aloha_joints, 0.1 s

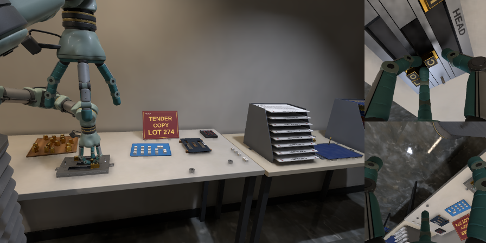R joints 120 35 -82 101 -114 140 108, 420 -166 411, 0 0 -100, 0 100 0, 142, tips 0 -82 147, 71 41 147, -71 41 147. L joints 67 57 -81 114 -144 110 103, 433 310 39, 2 9 -100, 16 98 9, 30, tips 0 39 147, 11 -8 146, -12 -9 146. Torso joints 410. Base. Camera 415 -653 519, 42 86 -29, 90 -43 6
[1.177, 0.987, -1.408, 1.997, -2.521, 1.913, 1.792, 0.21, 0.000, 0.039, 0.147, 0.011, -0.008, 0.146, -0.012, -0.009, 0.146, 2.093, 0.619, -1.432, 1.757, -1.988, 2.442, 1.887, 1.00, 0.000, -0.082, 0.147, 0.071, 0.041, 0.147, -0.071, 0.041, 0.147, 0.410, 0.000, 0.000, 0.000]

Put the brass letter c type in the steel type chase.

[1.177, 0.986, -1.408, 1.992, -2.516, 1.912, 1.787, 0.15, 0.000, 0.038, 0.148, 0.011, -0.008, 0.146, -0.002, -0.006, 0.145, 2.093, 0.619, -1.432, 1.756, -1.988, 2.442, 1.887, 1.00, 0.000, -0.082, 0.147, 0.071, 0.041, 0.147, -0.071, 0.041, 0.147, 0.410, 0.000, 0.000, 0.000]
